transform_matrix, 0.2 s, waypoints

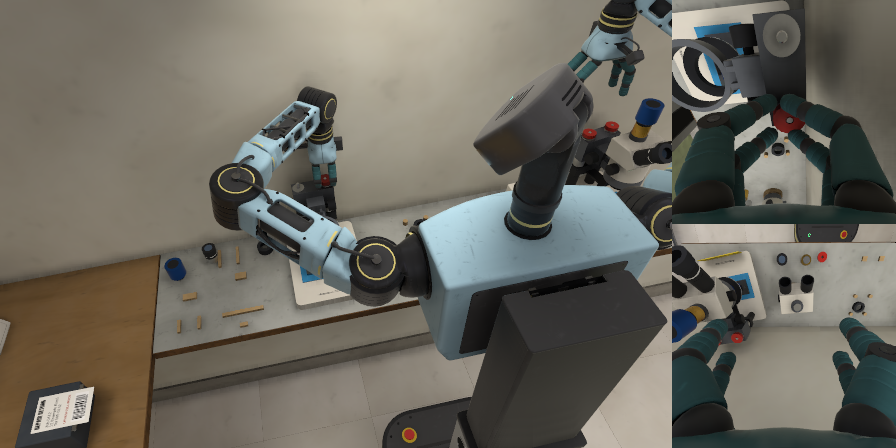R 379 -304 1291, 0 0 -100, 0 100 0, 101, tips 18 -59 131, 19 59 131, -19 59 131, -19 -59 131. L 506 256 1074, 5 0 -100, 99 -11 5, 2, tips 20 4 127, 19 -14 131, -19 -14 131, -19 12 130. Base. Camera -395 339 1875, 68 -7 -73, -19 -98 -8
right matrix: -1.000 0.000 -0.002 0.379 0.000 1.000 0.000 -0.304 0.002 0.000 -1.000 1.291; gripper: 0.101; thumb: 0.018 -0.059 0.131; index: 0.019 0.059 0.131; middle: -0.019 0.059 0.131; ring: -0.019 -0.059 0.131
left matrix: 0.106 0.993 0.052 0.506 0.994 -0.106 0.001 0.256 0.006 0.051 -0.999 1.074; gripper: 0.002; thumb: 0.020 0.004 0.127; index: 0.019 -0.014 0.131; middle: -0.019 -0.014 0.131; ring: -0.019 0.012 0.130
base: 0.000 0.000 0.000

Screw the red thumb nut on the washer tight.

right matrix: -1.000 0.000 -0.004 0.380 0.000 1.000 0.001 -0.304 0.004 0.001 -1.000 1.291; thumb: 0.018 -0.060 0.131; index: 0.019 0.058 0.131; ring: -0.019 -0.059 0.132
left matrix: -0.324 0.944 0.057 0.509 0.946 0.325 0.001 0.255 -0.018 0.054 -0.998 1.073; gripper: 0.024; thumb: 0.019 0.022 0.132; index: 0.019 -0.018 0.131; middle: -0.019 -0.018 0.131; ring: -0.019 0.020 0.131
base: 0.000 0.000 -0.001
